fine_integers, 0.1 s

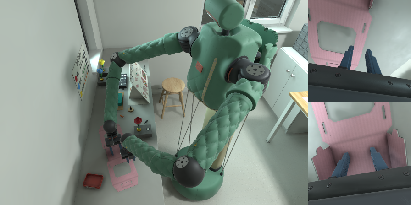R 713 -143 16, 6 34 -94, 99 -16 0, 51. L 664 -9 62, 0 1 -100, -99 15 0, 30. Base. Camera 883 675 1244, -36 -62 -69, -86 51 -1
71268,-14349,1635,-21955,-18749,-3925,5051,66406,-862,6234,-20353,23761,125,2970,0,0,0

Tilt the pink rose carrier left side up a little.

71182,-14384,1216,-21958,-18760,-3902,5053,66296,-2147,7796,-19942,23286,983,2970,-2,-2,2
